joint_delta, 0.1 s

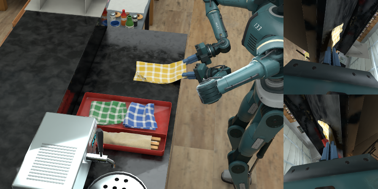R joints 77 31 -123 132 -14 -85 26, 416 -49 50, 88 28 -39, -41 0 -91, 3. L joints 78 34 -124 133 -15 -82 27, 411 57 48, 86 -31 -40, 42 0 91, 3. Torso joints 489. Base. Camera 407 1663 1359, 10 -74 -67, -99 -14 1

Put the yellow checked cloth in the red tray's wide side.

R534507540519593522478501 L542529524525577541481501
